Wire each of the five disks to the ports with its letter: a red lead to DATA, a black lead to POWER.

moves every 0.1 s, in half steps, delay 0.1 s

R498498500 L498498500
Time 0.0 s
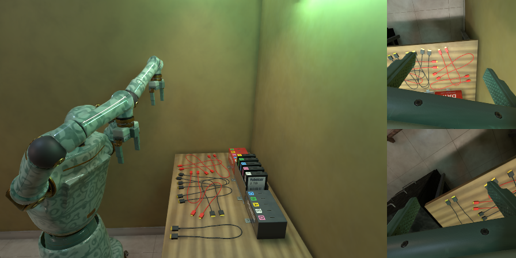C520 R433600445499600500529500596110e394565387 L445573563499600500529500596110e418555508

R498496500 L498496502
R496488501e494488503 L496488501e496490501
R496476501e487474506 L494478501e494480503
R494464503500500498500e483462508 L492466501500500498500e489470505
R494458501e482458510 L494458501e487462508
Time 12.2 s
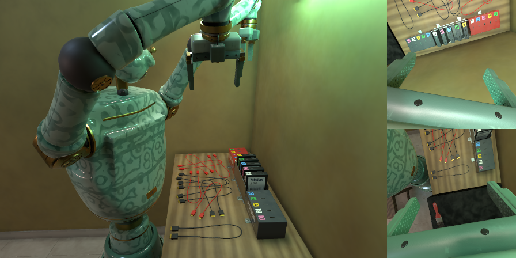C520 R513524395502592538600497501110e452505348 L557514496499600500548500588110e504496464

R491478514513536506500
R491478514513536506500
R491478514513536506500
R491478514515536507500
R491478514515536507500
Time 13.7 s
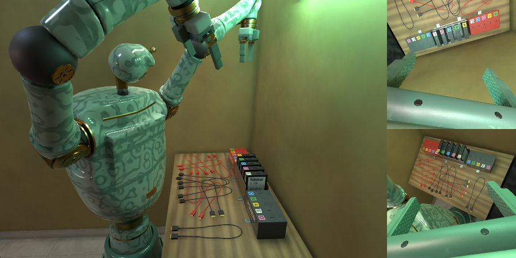C520 R507507405534579550554527420110e438501341 L557514496499600500548500588110e504496464

R497492501504512501500
hold
hold
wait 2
R499500502 L499500504502498501500
L499502510502496501500
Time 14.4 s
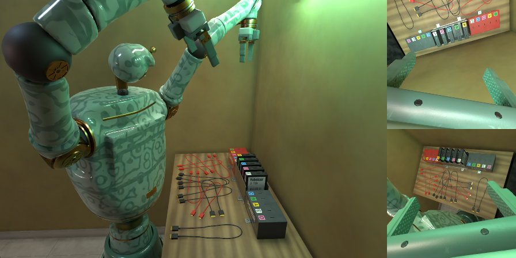C520 R507505406539578550546531416110e436500341 L557514496499600500548500588110e504496464

L496506518503492503500
L496508526505490504500
L494510534509486505500
L492510539510484507500
L490512545512480508500
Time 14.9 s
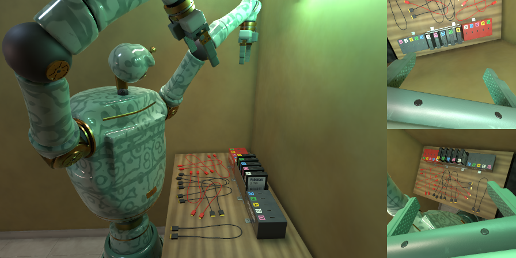C520 R507505406539578550546531416110e437500341 L556515502496600504541498591110e507498465

L486512552514476509500
L482512557516474509500
L477508560520472510500
L470506562524470512500
L464502562525466512500
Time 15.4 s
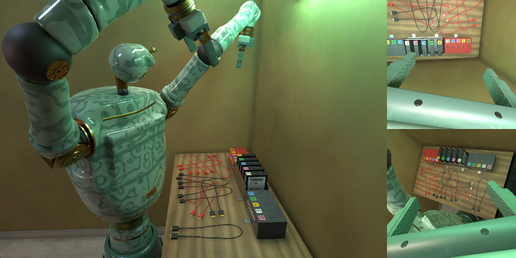C520 R507505406539578550546531416110e437500341 L552518515486598516521487597110e514502466

L459498563527464513500
L452492560531462514500e541540509
L446484556535460515500e543546510
L441476546539460517500e542548507
L438468537541458517500e541550511
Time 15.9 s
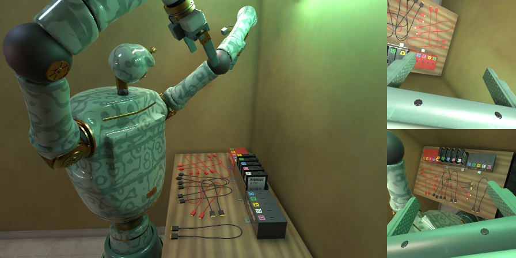C520 R507505406539578550546531416110e437500341 L540516532464587535489459591110e523511468

L433458525545456516500e540554513
L434450509549456518500e538558512
L436442490553456519500e536562512
L440438470557456518500e536568513
L447434450561456519500e534572519
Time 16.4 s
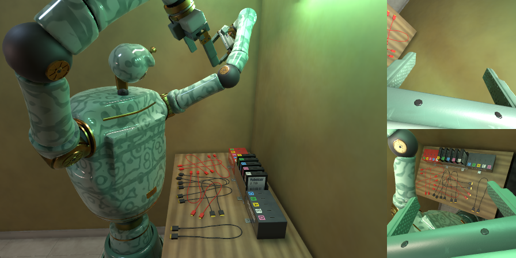C520 R507505406539578550546531416110e437500341 L523504535437561548468423555110e533525471

L456434427565456519500e531576520
L466438403571458521500e527578519
L477446380576460520500e524582524
L490464358577464520500e521586528
L505484338581466522500e515588532
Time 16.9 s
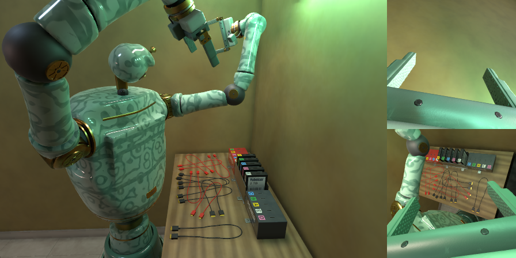C520 R507505406539578550546531416110e437500341 L514489511413517545474405486110e541545476

L516508323586470521500e508590534
L526538313588474522500e502590539
L531574309591478523500e497592541
L533610311593482523500e491592548
L530646319595488524500e484590551
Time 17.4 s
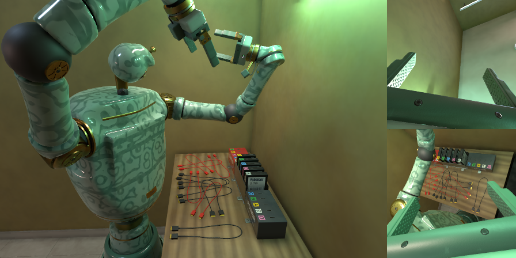C520 R507505406539578550546531416110e437500341 L520498464406472520500443418110e542568484

L519682334597492526500e478586556
L504714356598498529500e470584562
L484738384595502530500e463578564
L461752410586500534500e459572564
L439754426565484533500e453566561
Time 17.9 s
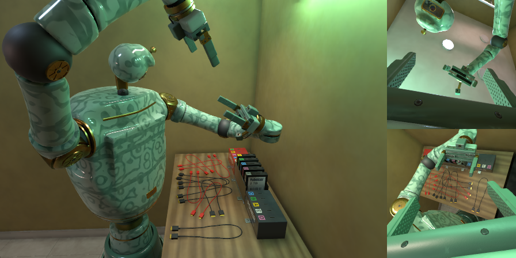C520 R507505406539578550546531416110e437500341 L521551426417447482505526404110e536591498

L433726426532454525500e455556549
L449666423501426503500e466542527
L475612419484412478500e479528508
L496578419480412462500e487518496
L508566421485416453500e491514489
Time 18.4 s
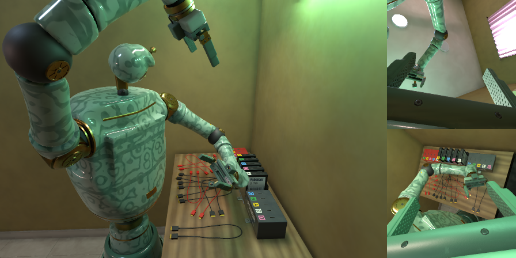C520 R507505406539578550546531416110e437500341 L509597407445443439548538421110e526605508

L512564422494420448500e493514487
L516572423504424442500e494512486
L520586423517432440500e495512484
L523602428532442445500e495510482
L525614441546456460500e497508482
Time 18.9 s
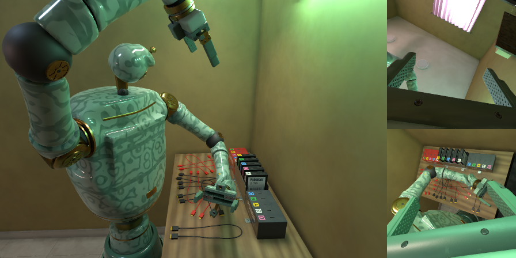C520 R507505406539578550546531416110e437500341 L512617387473466410596502470110e524609504

L527618456558468483500e499504485
L527618473565478508500e502502486
L525616489567484532500e504500487
L522610505568484551500
L513602519568480564500
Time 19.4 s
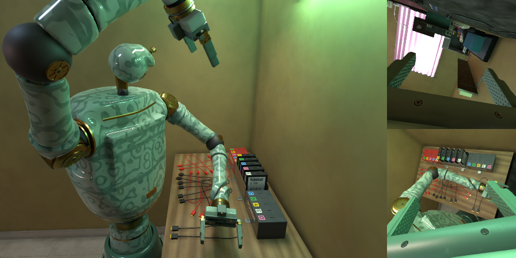C520 R507505406539578550546531416110e437500341 L517646379491513401599509492110e524610500

L500590532566478571500e503496490
L489578541562476574500e505494491
L479564546560476574500e507494492
L467556552561478572500e507496490
R500500500 L442576576569478574500e499502497
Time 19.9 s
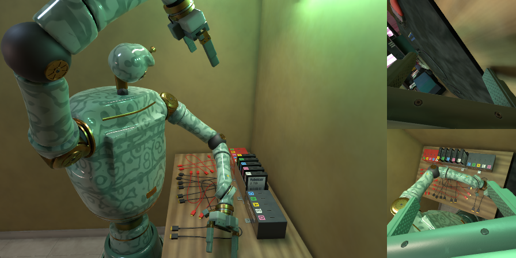C520 R507505406539578550546531416110e436500341 L519664384483558420572562530108e526608496

L501498503497498501500 B500500500
R499496508 L504498501501498504500
hold
hold
hold
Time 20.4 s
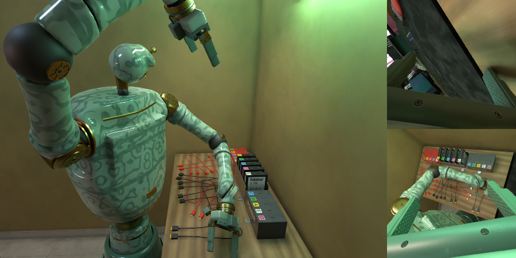C520 R507505406539578550546531416110e437500341 L519664384483558420572562530110e526607496

R497500501 L498480499503498503466
L497458501505498506500
L499432502506498506500
L496424507512498510500
L489442515519496514500
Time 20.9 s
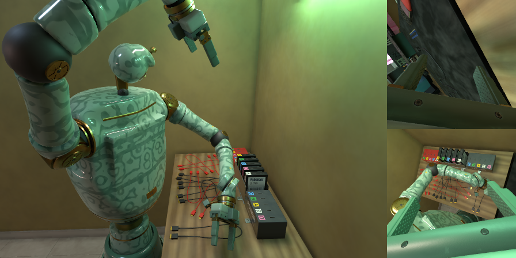C520 R507505406539578550546531416110e436500341 L519654385482561423568564535076e529604497

L482466524525494520500
L478484529528494524500
L478488531528494525500
L476490530528494525500
L476488530528494524500
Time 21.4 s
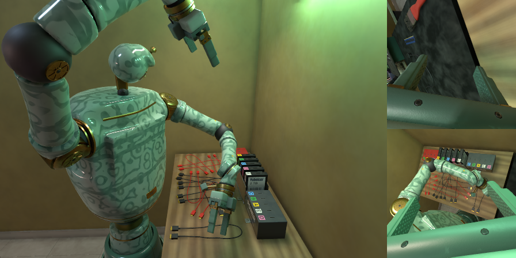C520 R507505406539578550546531416110e436500341 L515647390473572436555566551076e534596497

L476488530528494524500
L476488530528494524500
L476488530528494524500
L476488530528494524500
L478488529528494524500
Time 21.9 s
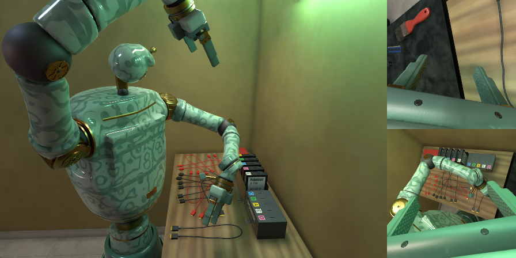C520 R507505406539578550546531416110e436500341 L509644398460579453537561570076e537589496

L476488530528494524500
L475494532528494525500
L475502534528494525500
L472512535528494524500
L470514535528494524500
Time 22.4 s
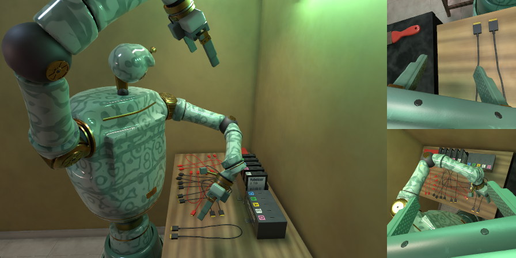C520 R507505406539578550546531416110e436500341 L502643407443577472519546587076e539585494

L472516535528494524500
L472518535528494524500
L470518537528494524500
L472516535528494524500
L472514535528494524500
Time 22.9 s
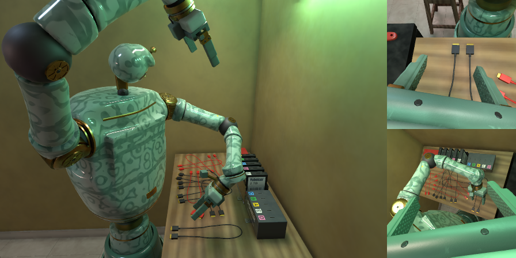C520 R507505406539578550546531416110e436500341 L494647417429569487506524597076e538587493

L472518535528494524500
L473534531526494523500
L480548525523494520500
L489550515517496514500
L494544506508498507500
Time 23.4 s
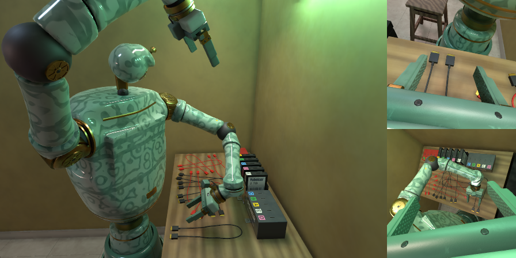C520 R507505406539578549546531416110e436500341 L488656424417555498498502600076e536592491

L497526501503500503500
hold
L500500500
L500500500
L498502499500500500460
L487508500500500500460
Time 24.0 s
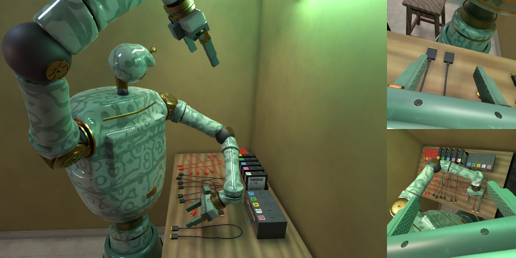C520 R507505406539578549546531416110e436500341 L488660425415553499498499600076e534596489

L475514500499500497461
L464522501
L460526502
L457526503499500497500
L460526502
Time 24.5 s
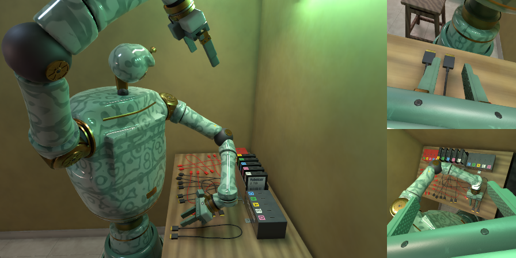C520 R507505406539578550546531416110e436500341 L481665425416554499498499600036e532599489

L472530502
L487528500
L496522499
L498512499
L500506500
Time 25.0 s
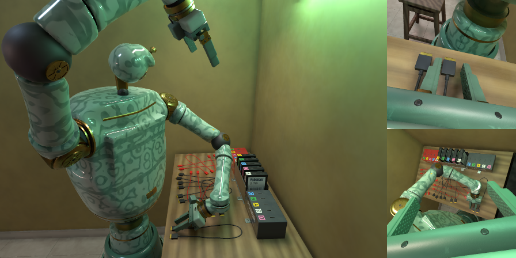C520 R507505406539578550546531416110e436500341 L475671425416555498498500600032e529604488

hold
hold
L499498502500500500468
hold
L500500500
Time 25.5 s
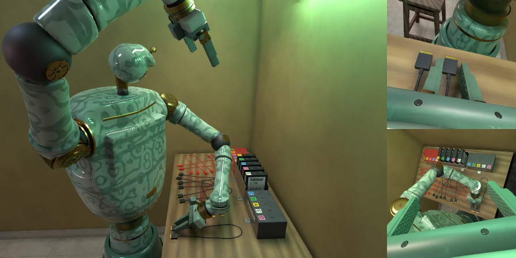C520 R507505406539578550546531416110e436500341 L475672425416555498498500600021e529604487

hold
hold
hold
L499474502497502497500
L502450501492506491500
L519436500486514485500
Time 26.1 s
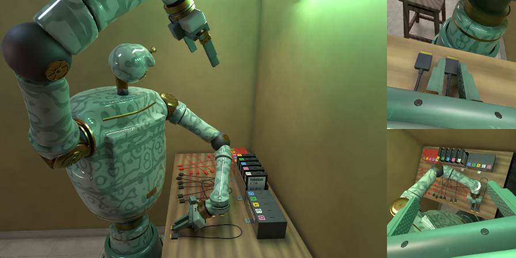C520 R507505406539578550546531416110e436500341 L475671425417555498498501600021e530603488

L535438501483520482500
L551450499479522479500
L557466499479524479500
L561472498478524476500
L562472496478522476500
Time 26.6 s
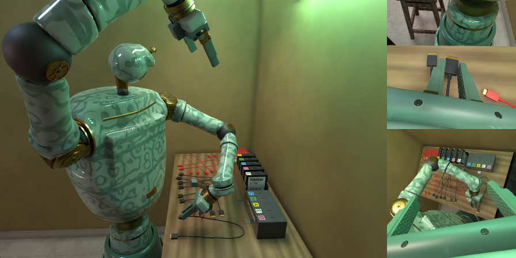C520 R507505406539578550546531416110e436500341 L485657425427569501516516597021e536592491

L560472496478522476500
L560474496480522477500
L562472496480524477500
L562472496478524478500
L560472496478522478500
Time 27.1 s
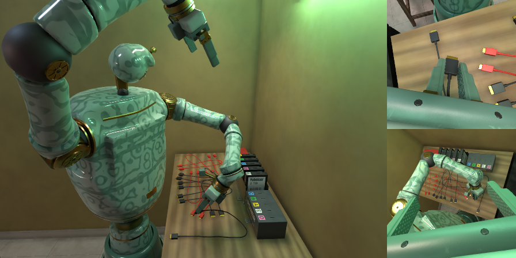C520 R507505406539578550546531416110e436500341 L500651424442581500538527589021e539583493

L559472498478522476500
L560472496478522476500
L563474495478522476500
L564478495478522476500
L565482493478524476500
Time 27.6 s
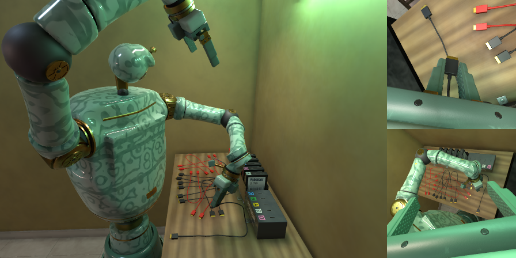C520 R507505406539578550546531416110e436500341 L518643423461592491563534570021e540578499

L565484493480524477500
L565486493480522477500
L565486493478522476500
L565486493478522476500
L565486493478522478500
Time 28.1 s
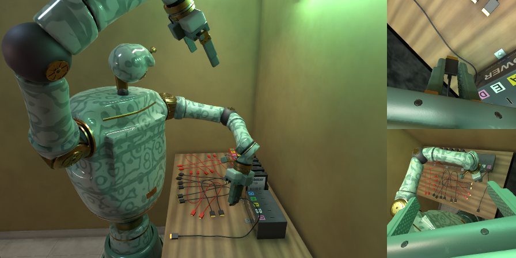C520 R507505406539578550546531416110e436500341 L534640421476595481581531551021e540577504

L565486493478522478500
L566484491476522476500
L566484491476522476500e495500517
L565484493478522476500
L563486493478522476500
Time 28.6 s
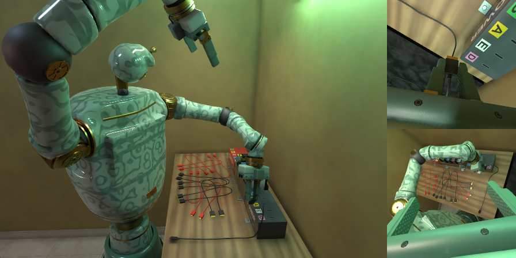C520 R507505406539578550546531416110e436500341 L553636419491592463595519525021e538578509

L565506493478522476500
L567526494478522478500
L554542496483516482500
L536544499489510488500
L515528498
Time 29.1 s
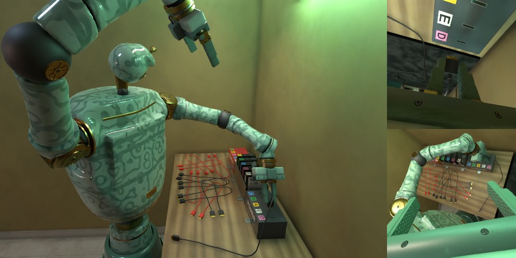C520 R507505406539578549546531416110e436500341 L570639418500585447600503504021e536584510

L503510499499502497500
hold
hold
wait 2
L498498499
L498496499
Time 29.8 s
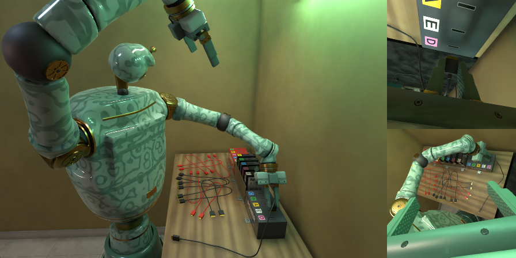C520 R507505406539578550546531416110e436500341 L572643417501584445600500502021e536586510

hold
hold
hold
L500520500498500499500
L499538497496500501500
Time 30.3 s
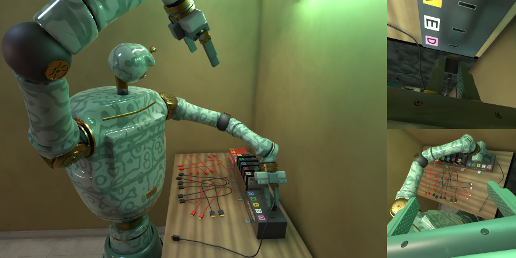C520 R507505406539578550546531416110e436500341 L572643417501584445600500502021e536586510

L499542497
L500532500
L498524499
L500528500
L500524500
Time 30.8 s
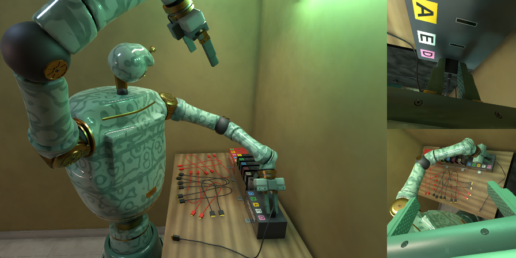C520 R506505406539578549546530416110e436499341 L571651417501582443600500502021e534590509

hold
hold
hold
L500510500
L500502500
L500500500
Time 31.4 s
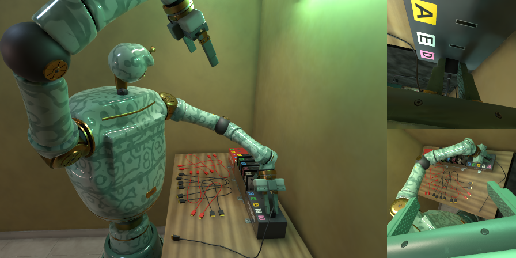C520 R507505406539578550546531416110e436500341 L571651417501582443600500502021e534591509

hold
hold
L500500500500500500511
hold
hold
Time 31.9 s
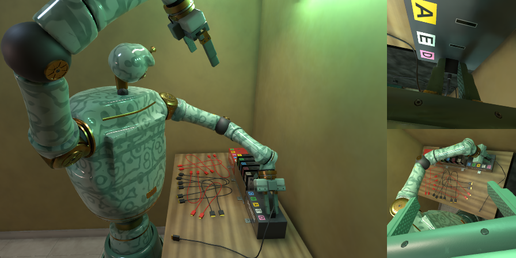C520 R507505406539578549546531416110e436500341 L572651417501582443600500502032e534590508

L498498499
L498486508
L498468518
L490446531502498501500
L477428539505496504500
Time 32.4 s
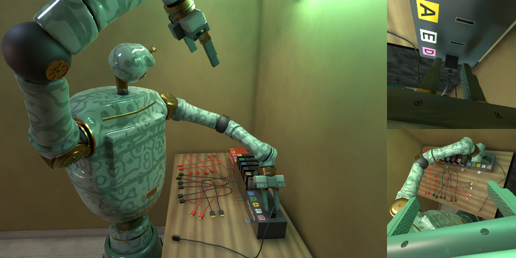C520 R507505406539578550546531416110e436500341 L571647419501583444600500502032e534589511

L451432529510494507500
L421458504515490513500
L400486483518486516500
L395502473520484517500
L399510474522484517500
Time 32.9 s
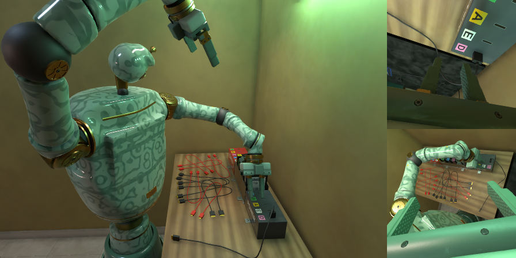C520 R507505406539578550546531416110e436500341 L557635422498588452599507510032e535581517

L410516478523482520500
L425518485525482520500
L437518488527482521500
L445516489527482521500
L451514491525480520500
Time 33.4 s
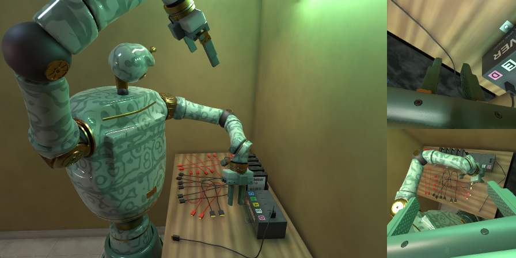C520 R507505406539578549546531416110e436499341 L533640417487595473593521531032e538581506

L454512494525480520500
L456508494525480520500
L458508493525480520500
L460508494525482520500
L462508494523482520500
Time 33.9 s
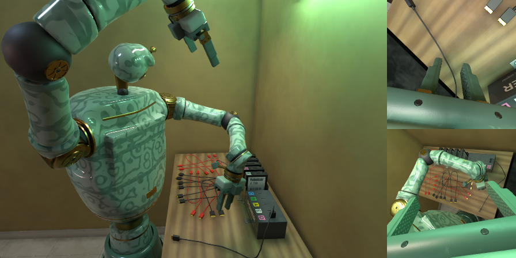C520 R507505406539578549546530416110e436499341 L523642415474596490582527550032e541579493

L464506495523480520500
L466506495525480520500
L466506495525482520500
L466506495525482520500
L466504494525480520500
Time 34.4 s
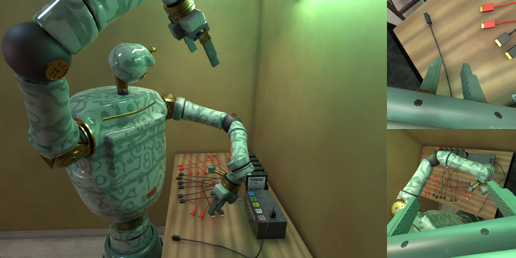C520 R507505406539578549546531416110e436499341 L513645414456589506565527571032e540579482

L466504495526480519540
L466504494524480518540
L466506494523482520527
L466508494525482520500
L463516492525480520500
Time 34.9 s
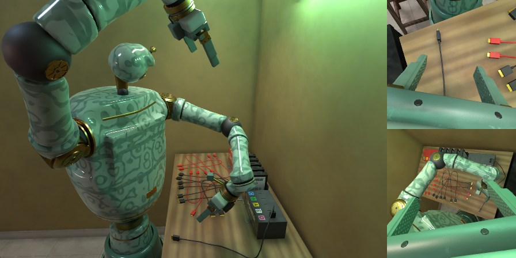C520 R507505406539578549546531416110e436499341 L504646412438577516547519586077e538580473

L459530491523480520500
L455544490523480520500
L452554487525480520500
L454552487522482517500e460564475
L463542490517486514500e462562486
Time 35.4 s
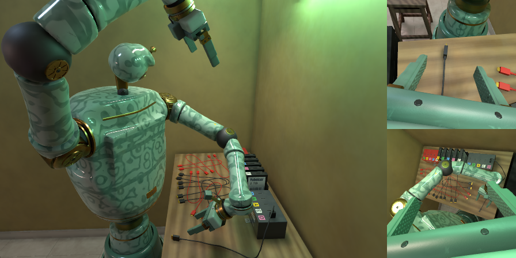C520 R507505406539578549546531416110e436499341 L492656409422560520528505596077e533590464

L477526495510492507500e473542493
hold
L498502499
hold
hold
L487506502500500500460e496514507
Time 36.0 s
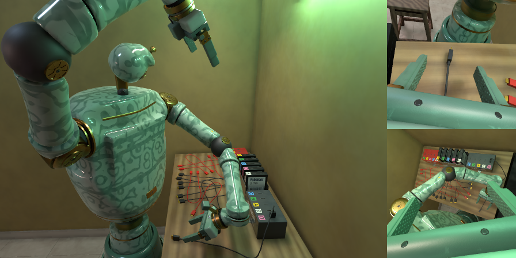C520 R507505406539578550546531416110e436499341 L488661408419555520523500597077e527599462

L473512506500500500460e489526513
L462518509500498500460
L459518510500498500484
L462518509
L470516507
